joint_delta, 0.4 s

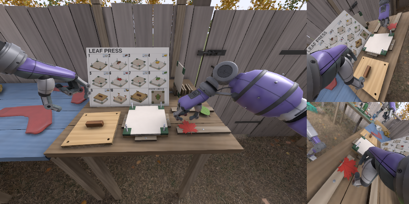R joints 108 46 -63 90 -70 83 124, 524 -137 22, -1 3 -100, -12 99 3, 17, tips 17 25 106, 17 69 107, 6 43 75, -10 40 66. L joints 118 73 -52 118 95 -82 12, 472 247 152, 0 0 -100, -83 56 0, 42, tips 15 -8 117, 15 -86 119, 6 -44 74, -10 -40 66. Torso joints 277. Base. Head 0 35. Camera 213 0 336, 82 0 -57, 0 -100 0

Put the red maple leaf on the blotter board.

R488499497498493491491499t500500500i500500500m500500500r500500500 L500500500500500500500501t500500500i500500500m500500500r500500500 B500500500 E500500
